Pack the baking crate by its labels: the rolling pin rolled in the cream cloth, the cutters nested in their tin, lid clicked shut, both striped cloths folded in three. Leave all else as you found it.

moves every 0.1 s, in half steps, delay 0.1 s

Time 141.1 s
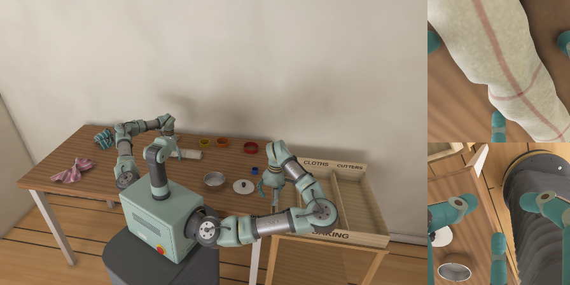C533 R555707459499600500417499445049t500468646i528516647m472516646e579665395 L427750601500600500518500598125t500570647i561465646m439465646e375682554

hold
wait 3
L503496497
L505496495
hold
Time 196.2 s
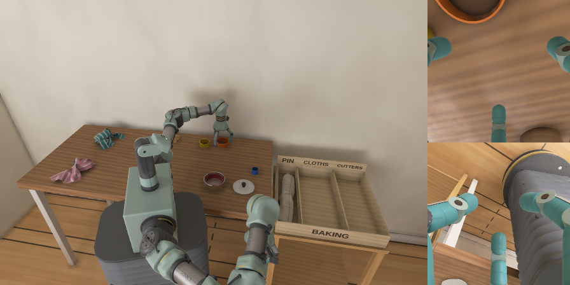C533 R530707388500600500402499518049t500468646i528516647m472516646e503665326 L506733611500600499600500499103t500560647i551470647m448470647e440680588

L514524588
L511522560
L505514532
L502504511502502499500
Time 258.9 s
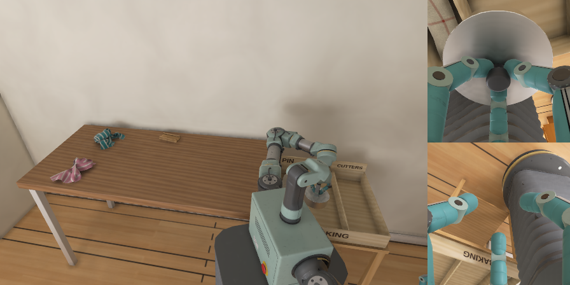C533 R654707348499600500402499517049t500468646i528516647m472516646e627665286 L621735493501600500600499500012t500515645i513493645m489493645e575688546

B509495501
hold
hold
hold
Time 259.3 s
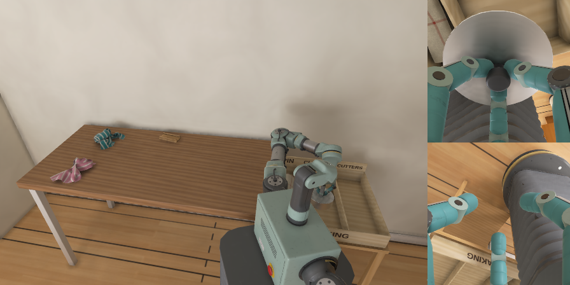C533 R659707347499600500401499517049t500468646i528516647m472516646e632665284 L625735492501600500600499500012t500515645i513493645m489493645e580688545

hold
hold
hold
hold
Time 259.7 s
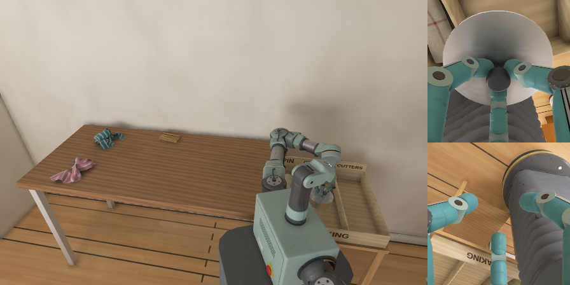C533 R659707347499600500401499517049t500468646i528516647m472516646e632665284 L625735492502600500600498500012t500515645i513493645m489493645e580689545

hold
L512498501
L531502501
L553506500
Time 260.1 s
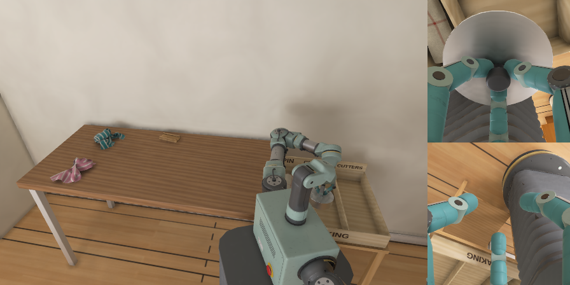C533 R659707347499600500401499517049t500468646i528516647m472516646e632665284 L625735492502600500600498500012t500515645i513493645m489493645e580689545

L566510501
L572510500
L573510503
L574510501
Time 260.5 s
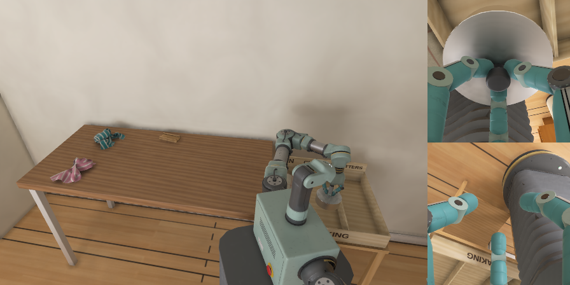C533 R659707347499600500401499517049t500468646i528516647m472516646e632665284 L637737492501600500600499500012t500515645i513493645m489493645e587689542

L573510503500502498500
L574510501
L573510503
L574510501
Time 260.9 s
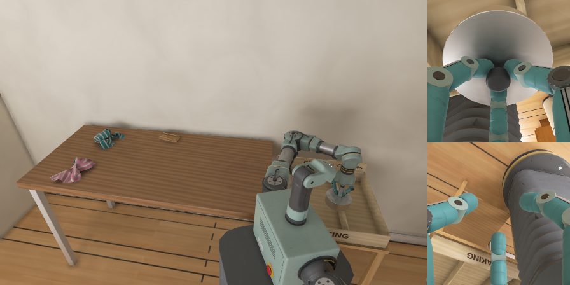C533 R659707347499600500401499517049t500468646i528516647m472516646e632665284 L649739493501600500600499500012t500515645i513493645m489493645e595689539

R498498500 L573510503
L574510501
L576510501
L574510501
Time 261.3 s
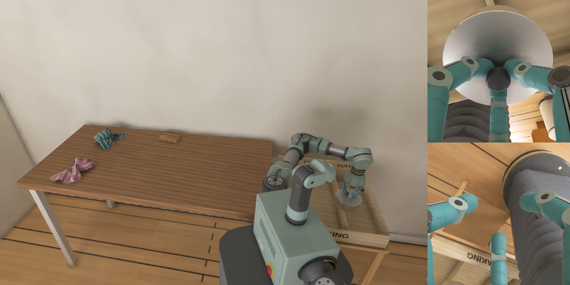C533 R659707347499600500401499517049t500468646i528516647m472516646e632665284 L662742493501600500600499499012t500515645i513493645m489493645e604690534

L573510503
L569516502
L565522503
L555536501
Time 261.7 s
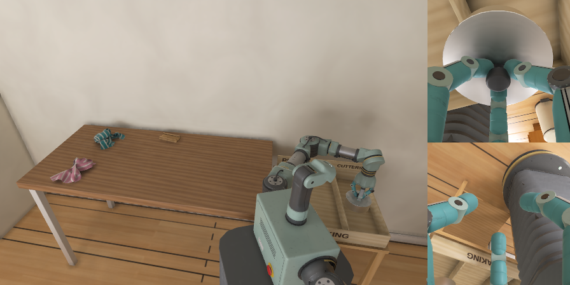C533 R659707347499600500401499517049t500468646i528516647m472516646e632665284 L676745494501600500600499499012t500515645i513493645m489493645e612690528

L545548502
L533560501
L524560502
L513544499
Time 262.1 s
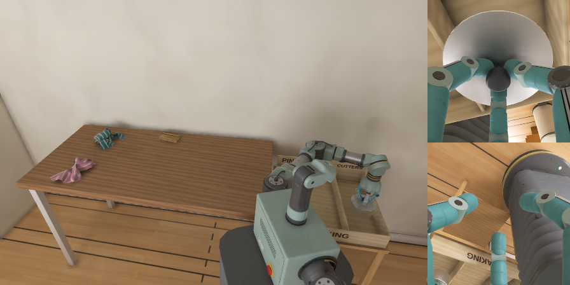C533 R659707347499600500401499517049t500468646i528516647m472516646e632665284 L684754494501600500600499500012t500515645i513493645m489493645e618694524

hold
hold
hold
hold
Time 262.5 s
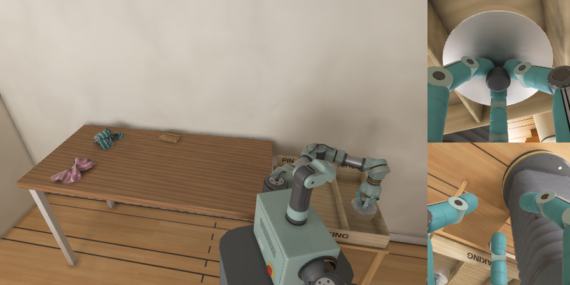C533 R659707347499600500401499517049t500468646i528516647m472516646e632665284 L685758494502600500600498499012t500515645i513493645m489493645e619698522

hold
L498504501
L498512500
L498522500
L500528500
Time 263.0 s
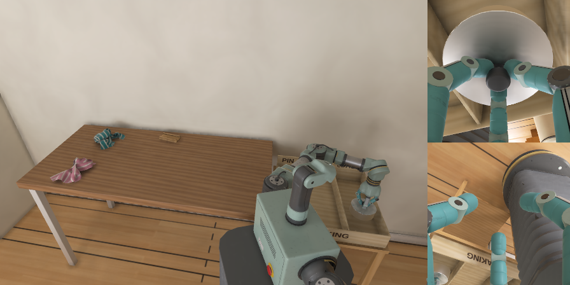C533 R659707347499600500401499517049t500468646i528516647m472516646e632665284 L685760494502600500600498500012t500515645i513493645m489493645e619699522

L500532500
L500534500
L498534500
L500532500
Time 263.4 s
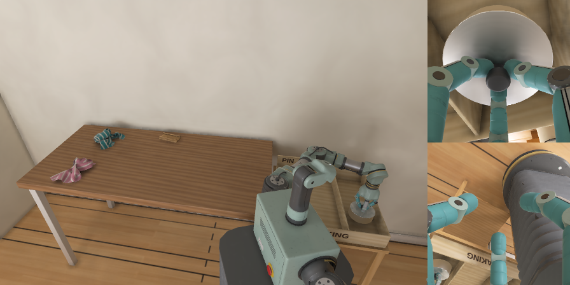C533 R659707347499600500401499517049t500468646i528516647m472516646e632665284 L686765494502600500600498500012t500515645i513493645m489493645e620702522

L500532500
L500532498
L498526500
L498518500
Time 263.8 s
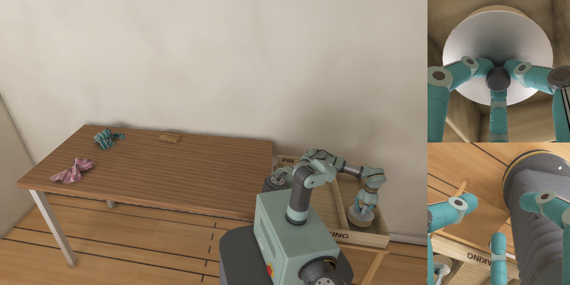C533 R659707347499600500401499517049t500468646i528516647m472516646e632665284 L686772494502600500600498499012t500515645i513493645m489493645e620705521

L498508500
hold
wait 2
L498500501
L498502501
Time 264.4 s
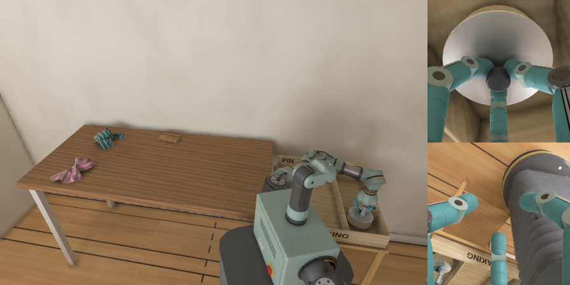C533 R659707347499600500401499517049t500468646i528516647m472516646e632665284 L686774494502600500600498499012t500515645i513493645m489493645e620707521

hold
hold
Lt500489494i485509491m515509491
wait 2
L498500500
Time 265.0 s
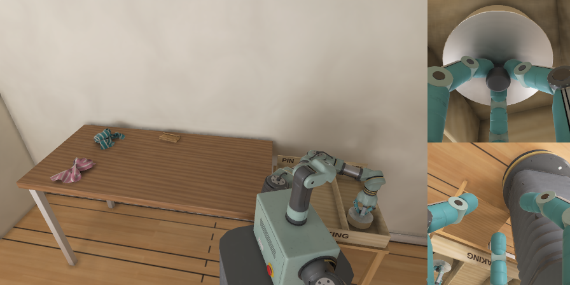C533 R659707347499600500401499517049t500468646i528516647m472516646e632665284 L686775494502600500600498500012t500515645i513493645m489494645e620708521

L498504500
hold
hold
hold
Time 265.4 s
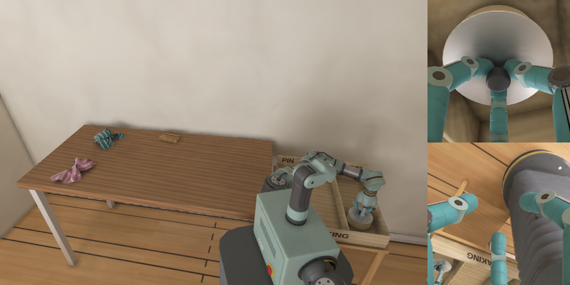C533 R659707347499600500401499517049t500468646i528516647m472516646e632665284 L686776494502600500600498500012t500515645i513493645m489494645e620708521

L498500500
L498502500
L498504500
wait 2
L498500500t500494497i492505496m508505496
L498496500t500500501i499500500m501500500
Lt500502500i501499500m499499500
Lt500503500i502499500m497499500
Lt500504500i503498500m497498500
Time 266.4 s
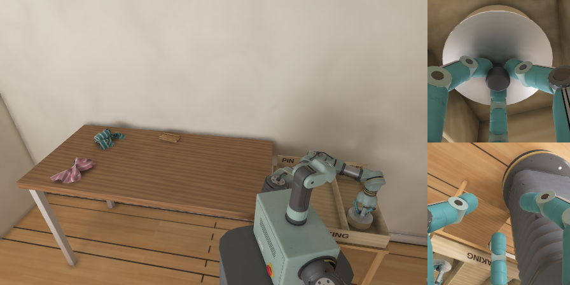C533 R659707347499600500401499517049t500468646i528516647m472516646e632665284 L686776494502600500600498499014t500516645i514492645m488493645e620708520

Lt500509501i508496501m490495501
Lt500519501i517490501m481490501
Lt500519501i518490501m480489501
Lt500508501i516491501m483490501
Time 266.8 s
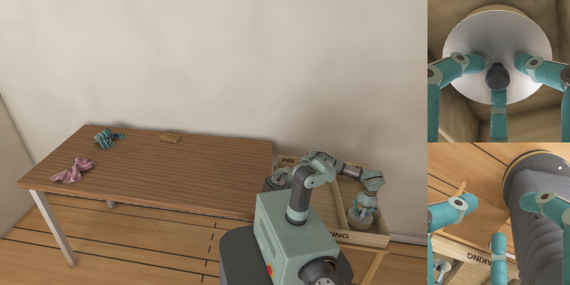C533 R659707347499600500401499517049t500468646i528516647m472516646e632665284 L686776494502600500600498499042t500531646i524486645m476486645e620708521

Li511494501m488493501
Li507496501
Lt500499500i504498501m496498501
L496500501t500499500i502499501m499499501
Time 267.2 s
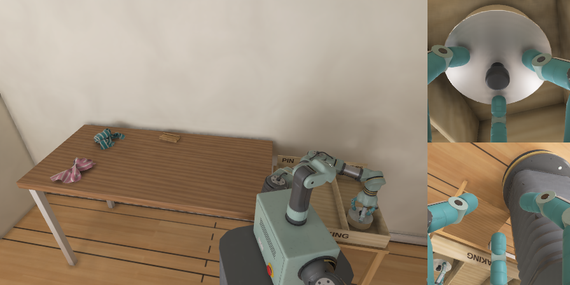C533 R659707347499600500401499517049t500468646i528516647m472516646e632665284 L686775494502600500600498499063t500535647i536479646m464479646e620708520

Li500500501m501500501
L496494501i499501501m502501501
L496478501i498501501m503502501
L498456501i497501500m505502500
L498430500i495502500m505502500
L496414501m504502500
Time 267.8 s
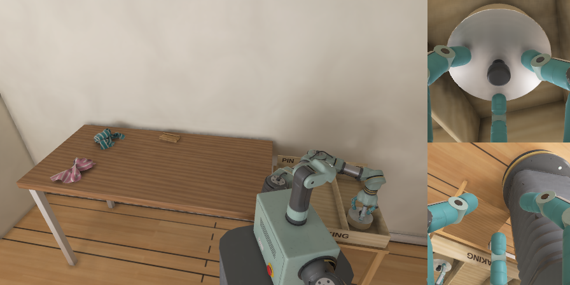C533 R659707347499600500401499517049t500468646i528516647m472516646e632665284 L686773494502600500600498500059t500534647i534481647m466481647e620706521

L490406500
L483406502
L475406502500498500500i499501500
L468408505
